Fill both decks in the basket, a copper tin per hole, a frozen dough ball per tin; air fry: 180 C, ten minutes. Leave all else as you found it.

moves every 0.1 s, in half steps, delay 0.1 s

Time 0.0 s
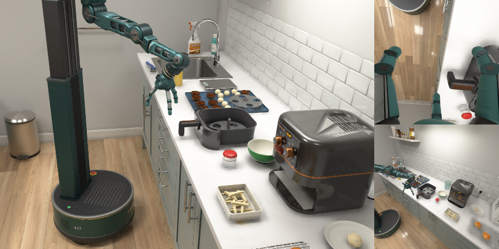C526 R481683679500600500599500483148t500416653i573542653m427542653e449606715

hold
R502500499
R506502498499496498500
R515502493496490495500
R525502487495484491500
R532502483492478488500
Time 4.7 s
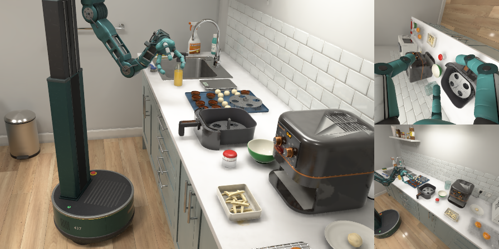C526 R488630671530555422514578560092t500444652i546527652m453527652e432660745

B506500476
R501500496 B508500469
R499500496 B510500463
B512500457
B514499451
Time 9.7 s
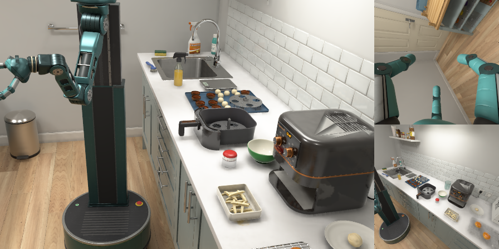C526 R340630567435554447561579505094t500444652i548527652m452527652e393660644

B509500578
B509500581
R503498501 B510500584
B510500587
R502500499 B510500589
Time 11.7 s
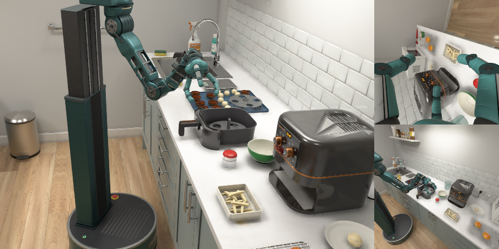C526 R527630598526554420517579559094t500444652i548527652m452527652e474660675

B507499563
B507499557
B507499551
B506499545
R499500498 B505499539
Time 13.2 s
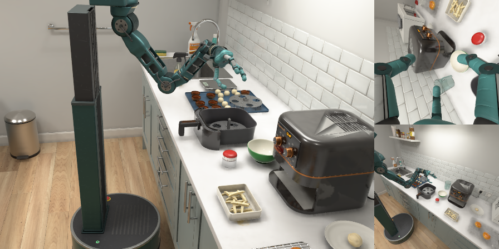C526 R556630634547554430500579562094t500444652i548527652m452527652e484660695

B500500500
R500506500
R500518500e500518500
R500528500e502530499
R500528500e502530499
R500514500e502516499
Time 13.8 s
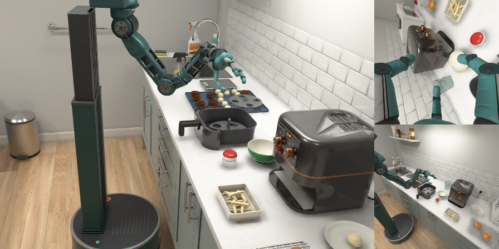C526 R556634634547554430500579562094t500444652i548527652m452527652e484665694

hold
hold
hold
hold
R503516520511502488500t500502500i498499500m502499500
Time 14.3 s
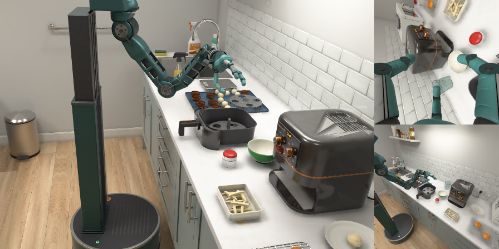C526 R556635634547554430500579562094t500444652i548527652m452527652e484665694

R501532542523506473500t500506500i495497500m505497500
R501542561532508462500
R501546571538510456500t500505500i495497500m505497500
R498548575540510451500t500505500i496497500m504497500
R497546573540510451500t500501500i499500500m501500500
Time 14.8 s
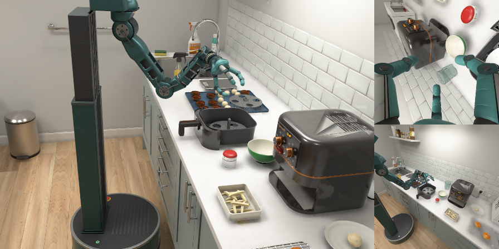C526 R557643646558555439522561576083t500450652i543525652m457525652e480669700

R496542571538512451500t500508499i489494498m511494498
R494538570538512451500t500502500i498499500m502499500
R492536570540510451500t500507500i491495499m509495499
R492534570542510450500t500499501i503502501m497502501
R489532569543510452500
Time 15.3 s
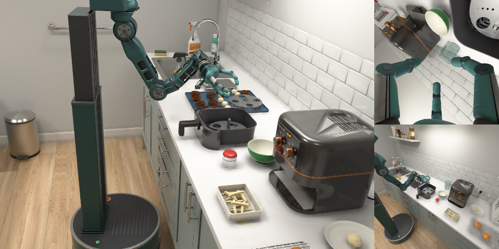C526 R556655668577542452549509586066t500457652i535520652m465520652e469676708

R489532569544510454500
R489532569545510457500
R489530569547510459500t500499500
R489530567550510460500
R489530567551510464500
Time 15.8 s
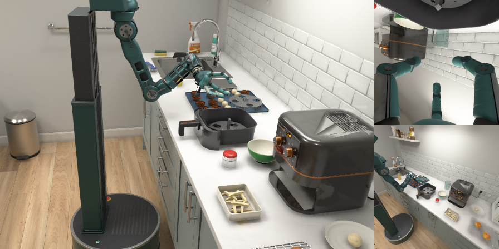C526 R553663686587526457550454574073t500455653i539522652m461522652e459679712

R487530568554512467500
R487530568555514469500
R489532567554516473500
R491532566556518477500
R489532567558520483500
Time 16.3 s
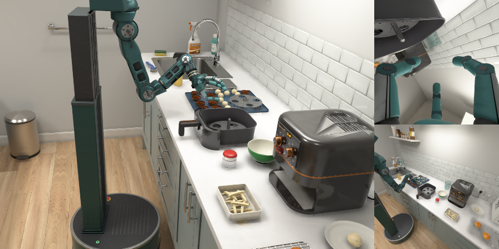C526 R550671704588521457538414535073t500455653i539522652m461522652e455680715

R487532568556522485500
R487530568556524490500
R484530566556526492500
R482530567556530496500
R481530570555532500500
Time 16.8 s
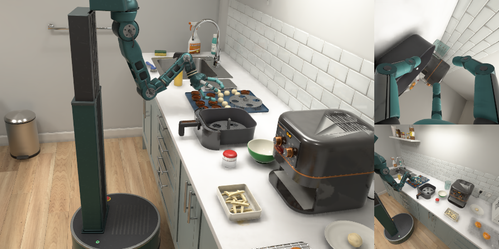C526 R546680722580535452529406479074t500455653i539522652m461522652e457679720

R477528571554532503500
R475528570553534506500
R470526567552536510500
R468524568551538512500
R464522567549540515500
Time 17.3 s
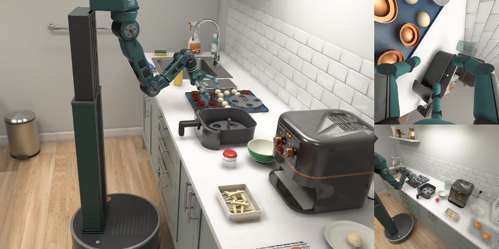C526 R539688741562562452518430431074t500455653i539522652m461522652e461676726

R461520566548540518500
R458518565549540519500
R457516565548540522500
R452512565545538527500
R450506563544538530500
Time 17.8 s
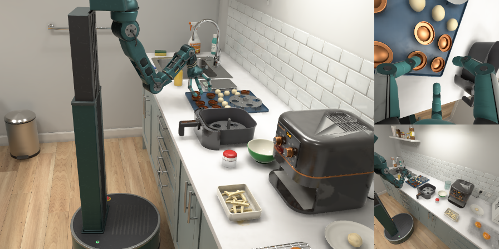C526 R527694760534588468496467406074t500455653i539522652m461522652e464674729

R450502563544538530500
R451500563542536530500
R458500552534530526500
R467500539526522521500
R482500521515512512500
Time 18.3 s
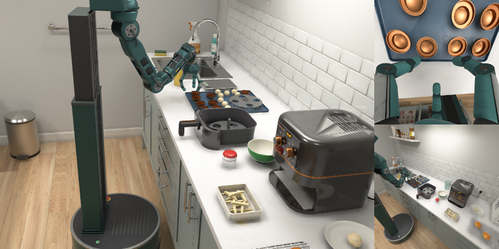C526 R514695776503600496470497405074t500455653i539522652m461522652e464674729

R494500506
hold
hold
hold
R499520496
R497540497500498500500
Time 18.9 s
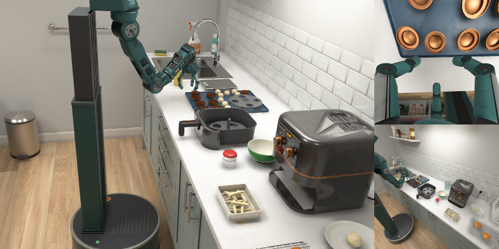C526 R513695778500600500467500406074t500455653i539522652m461522652e464674729

R496552495500496500500
R496552495
R499548496500498500500
R499542498500498500500
R499536498
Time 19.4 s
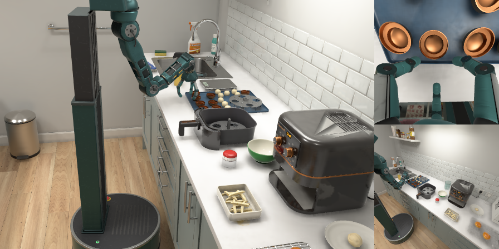C526 R512709777499600500470500405074t500455653i539522652m461522652e458678724

R497532499
R491520499
R484508497
R479502494
R475502494
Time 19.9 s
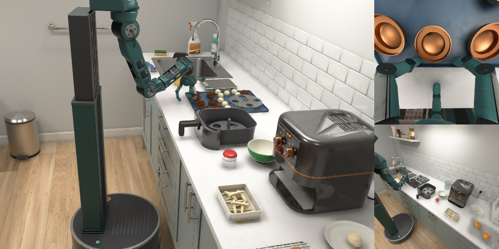C526 R510713776500600500470500405074t500455653i539523652m461522652e456679723

R464502493
R453502491
R446502489t500501500
R445502487
R447502486
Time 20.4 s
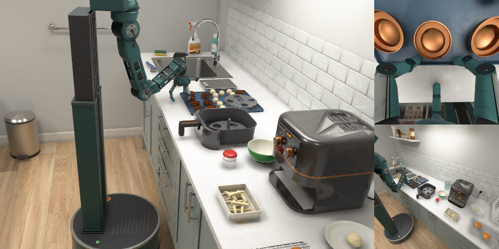C526 R499713774501600500470500405075t500454653i540523652m461522652e447682718

R447502488501500502500i498499501
R447502488
R447502488
R445502487i497498500
R445504487
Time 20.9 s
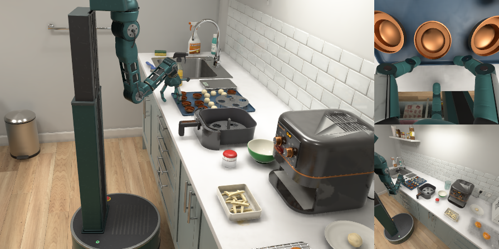C526 R486713771501600500470500405075t500455653i541524653m461522652e438684712

R447504486
R447502488i497498500
R452502489
R457502491i496498500
R466502493
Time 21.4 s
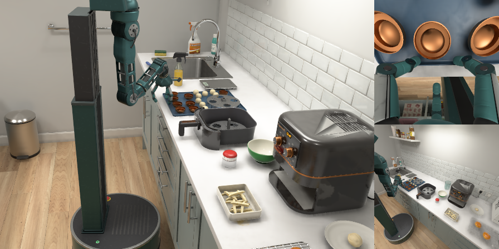C526 R474713768501600500470500405074t500455653i540523653m461522652e432684705

R472502492
R475502494
R475502496
R477502495
R480502496
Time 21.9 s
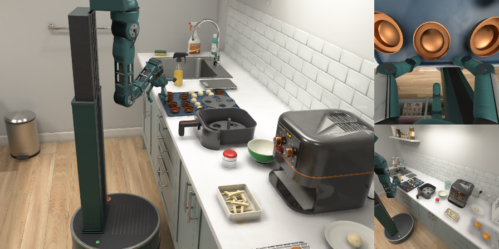C526 R468713767501600500470500405074t500455653i539523653m461522652e429684701

R496500499i497498499
R509492503
R514470504
R513450502i501500500
R525446506i502501501
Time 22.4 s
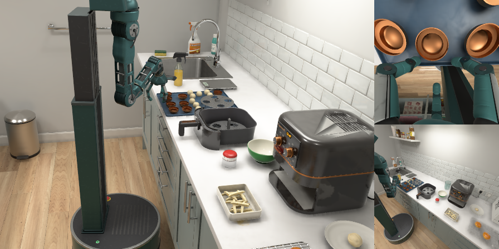C526 R469709767500600500470500405072t500455653i537521652m461522652e430684703

R537452509
R541462509i502501500
R537472509
R523484505
hold
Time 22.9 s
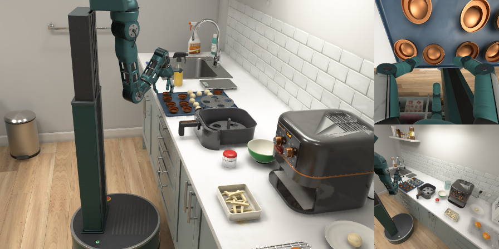C526 R478698769500600500470500405073t500455653i539523652m461523652e440683714

hold
hold
R510504480500498500500t500505500i496498500m504498500
R521508457500496500500
R533510434500494500500i496498500m504498500
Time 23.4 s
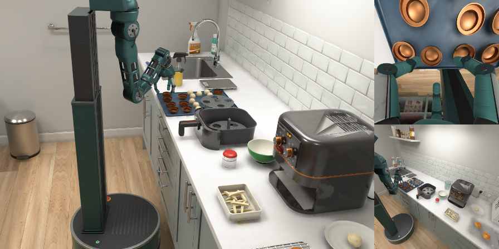C526 R480699765500600500471500404068t500458653i537521652m463521652e439684712

R536512425500492500500t500504499i496497499m505497499
R531520435500494500500t500509498i489494498m511493498
R519524458500496500500t500501500i499500500m501500500
R508518480t500498501i502501501
hold
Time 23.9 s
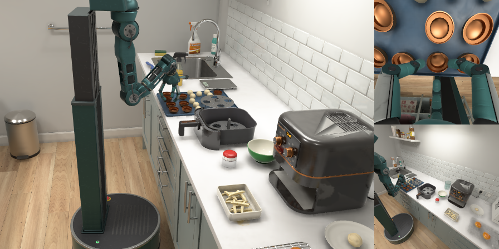C526 R487704751499600501476501403057t500463652i532518652m468518652e435684707

hold
R501500502t500499500
R502502499
R504512499
R504524501
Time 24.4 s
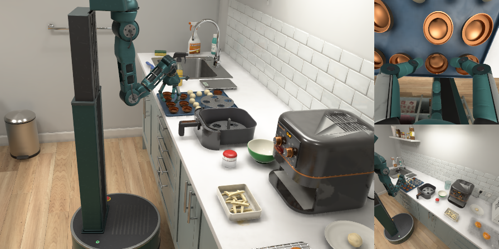C526 R487704751500600500476500403062t500460653i534520652m466519652e435684707

R503532501
R500530500
R500518500
hold
hold
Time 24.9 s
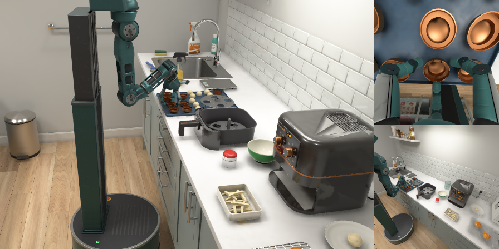C526 R487711751500600500476500403062t500460653i534520652m466519652e433684706

hold
Rt500505500i496498500m504498500
hold
Rt500505500i496498500
Rm502499500
Rt500510497i488493496m512493496
Rt500518494i478487491m522487491
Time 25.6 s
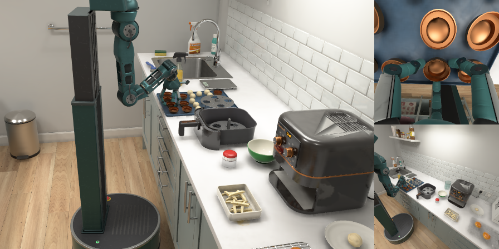C526 R487710751500600500476500403054t500465653i531518652m469518652e433684705

Rt500519493i477487490m523487490
Rt500516494i480489492m520489492
Rt500513495i483490493m517490493
Rt500511496i485491494m515491494
R503484501499500498500i486492495m514492495
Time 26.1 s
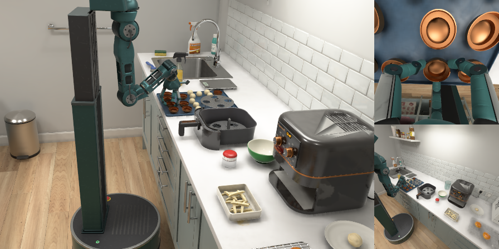C526 R487711751500600500476500403050t500467652i529517652m471517652e433684705

R510460505503500495500t500511497
R528436503506500492500
R551424495507502489500
R571426478507506489500
R581438458505508490500
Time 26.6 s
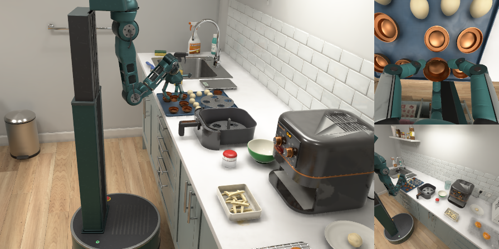C526 R495697751507600504475506403050t500467652i529517652m471517652e444683710

R584452442502508493500t500510497i487493496m513493496
R585464431500508494500
R583474426499508496500
R579482423497508497500
R579488421497510497500i488493496m512493496
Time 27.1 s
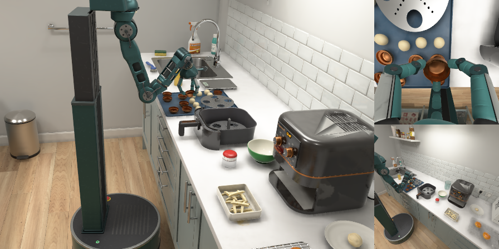C526 R517686734512599505468509406050t500467652i529517652m471517652e462679708

R578492419495510497500
R578494417496510499500
R575496416496508499500t500509497
R574498414495508497500
R575500416495510497500
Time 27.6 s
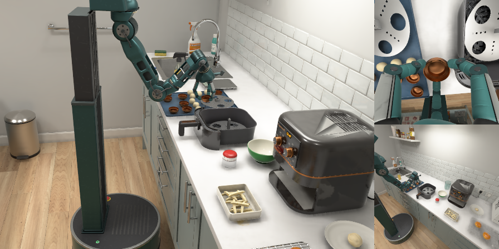C526 R538684712513599501461506408050t500467652i529517652m471517652e476672699

R575500416494510500500
R575498416494510500500
R575498416496510499500
R575500416495510497500
R575502416495508497500
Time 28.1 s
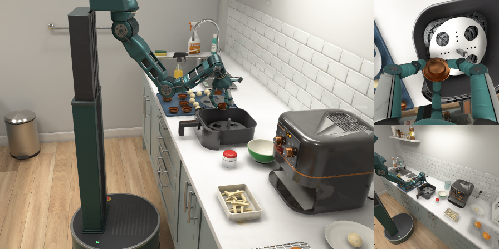C526 R558684689512599496452502412050t500467652i529517652m471517652e489661689

R573506416494508500500
R567524425495508504500
R556550441497506505500
R539568459500504506500
R520570478501502508500
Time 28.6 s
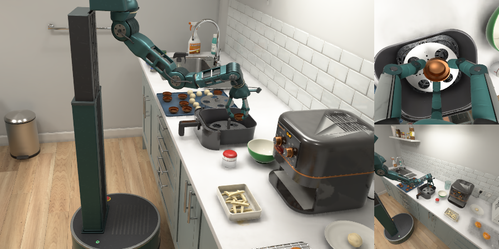C526 R574692669508599492447498415050t500467652i529517652m471517652e500645680

R506556494500502506500
R501530502
R499508504500500500500
hold
R500500500
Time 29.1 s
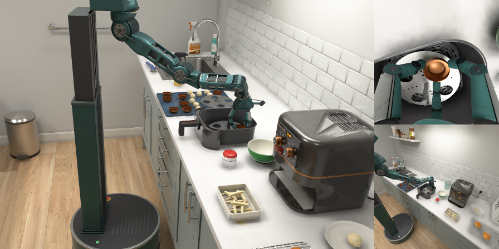C526 R576701668504600492446496416050t500467652i529517652m471517652e502641680

hold
hold
R496508495
R493516492
R494522494
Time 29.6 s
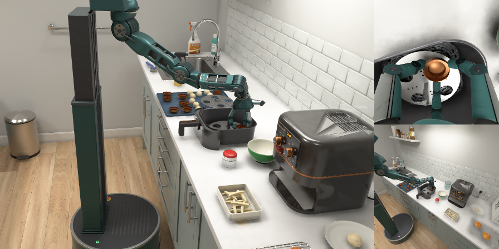C526 R576702667504600492446496416050t500467652i529517652m471517652e502641679

R497522497t500510497i487493495m513492495
hold
R500504500
hold
hold
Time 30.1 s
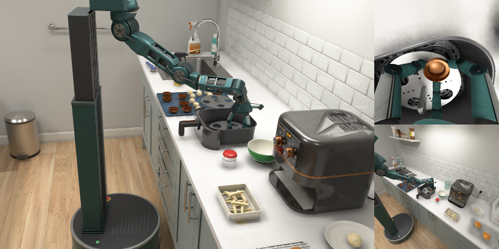C526 R575706666504600493446496416050t500467652i529517652m471517652e501641679

Rt500505499i493496498m507496498
Rt500501500i499500500m500500501
Rt500499500i501500500m499500500
Rt500498500i501501500m499501500
Rt500498500i501501500m498501500
Rt500497500i502501500m497502500
Rt500496500i503501500m496502500
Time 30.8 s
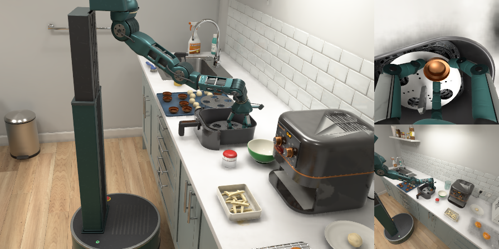C526 R575706666504600493446496416054t500465652i531518652m470517652e501641679

Rt500496500m496502500
Rt500496500m496502500
hold
hold
hold
R500486500
